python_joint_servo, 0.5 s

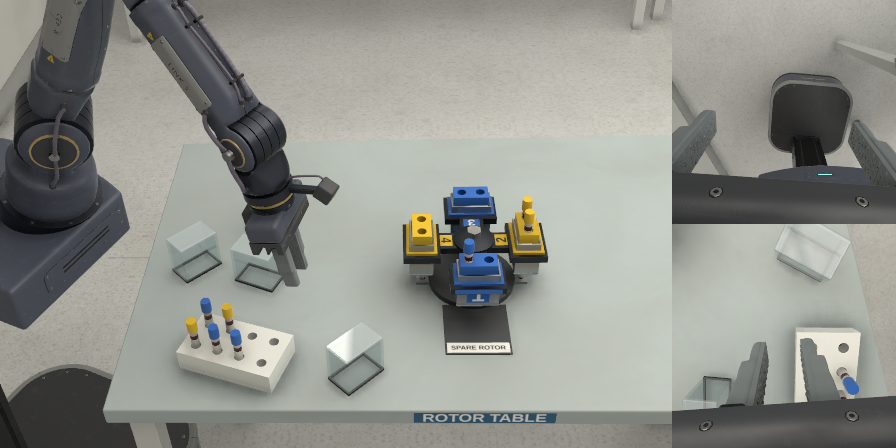R joints 50 8 -42 115 15 30 -23, 73 -586 157, 3 -18 -98, -98 -19 0, 26. L joints -20 15 -4 90 -18 82 19, 434 186 362, 0 0 -100, 0 -100 0, 110. Torso joints 564. Base. Camera -719 -1106 1015, 67 38 -64, 45 -89 -5
right.servo_j([0.880, 0.135, -0.731, 2.005, 0.258, 0.520, -0.397])
right.gripper.move(0.026)
left.servo_j([-0.341, 0.258, -0.078, 1.564, -0.321, 1.425, 0.330])
left.gripper.move(0.110)
torso.move(0.564)
base.move(0.000, 0.000, 0.000)

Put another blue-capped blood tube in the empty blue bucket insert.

right.servo_j([1.134, 0.097, -0.747, 2.231, 0.529, 0.426, -0.850])
